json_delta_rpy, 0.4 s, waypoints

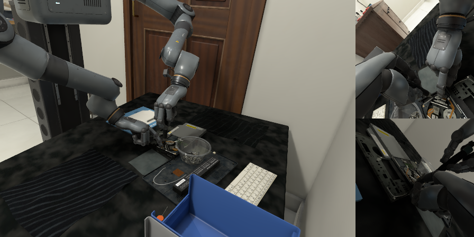R 418 9 510, 30 2 -95, 82 50 27, 0, tips 35 77 94, 30 110 121, 6 40 65, -13 37 60. L 482 48 619, 7 -3 -100, -5 100 -4, 7, tips 16 -34 123, 24 -57 124, 6 -59 124, -14 -43 56. Base. Camera 883 -468 960, -50 74 -44, 81 59 7

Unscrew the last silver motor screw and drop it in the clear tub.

{"right": {"position": {"x": 0.4, "y": -0.1, "z": -0.6}, "rotation": {"roll": -0.2, "pitch": 0.2, "yaw": 0.0}, "thumb": {"thumb_x": 0.0, "thumb_y": -0.1, "thumb_z": 0.0}, "index": {"index_x": 0.0, "index_y": -1.1, "index_z": 0.9}, "middle": {"middle_x": 0.0, "middle_y": 0.0, "middle_z": -0.1}, "ring": {"ring_x": 0.2, "ring_y": 0.1, "ring_z": 0.2}}, "left": {"position": {"x": 0.5, "y": 0.8, "z": -0.9}, "rotation": {"roll": 0.2, "pitch": -0.6, "yaw": 27.1}, "grip": 0.00, "thumb": {"thumb_x": 4.5, "thumb_y": -35.0, "thumb_z": -17.0}, "index": {"index_x": -1.0, "index_y": 16.9, "index_z": -7.9}, "middle": {"middle_x": 0.0, "middle_y": 21.1, "middle_z": -12.9}, "ring": {"ring_x": 0.1, "ring_y": 0.1, "ring_z": 0.2}}, "base": {"forward": 0.0, "left": 0.3, "turn_left": 0.0}}
